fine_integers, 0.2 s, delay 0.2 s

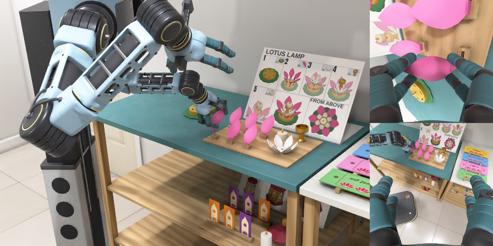R 343 -275 459, 25 78 -57, 96 -26 5, 112, tips 19 -66 131, 19 66 131, -19 66 131, -19 -66 131. L 340 318 82, 38 51 -77, -52 -57 -63, 45, tips 19 31 131, 19 -30 131, -19 -32 131, -19 32 131. Base. Camera 436 -1296 739, -12 91 -38, 99 11 -6
34345,-27515,45863,-18884,-14786,-10311,11170,1858,-6584,13116,1857,6568,13122,-1857,6568,13122,-1857,-6568,13122,34032,31832,8234,-23115,8665,-2387,4474,1869,3086,13054,1857,-3007,13091,-1857,-3186,13111,-1857,3155,13079,0,0,0

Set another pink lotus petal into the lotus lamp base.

34322,-27392,45893,-18898,-14804,-10309,11170,1858,-6583,13116,1857,6567,13123,-1857,6567,13123,-1857,-6567,13123,31701,37310,10494,-20697,17647,-424,2991,1856,2832,13015,1857,-2716,13039,-1857,-2753,13045,-1857,2751,13016,3,7,-5
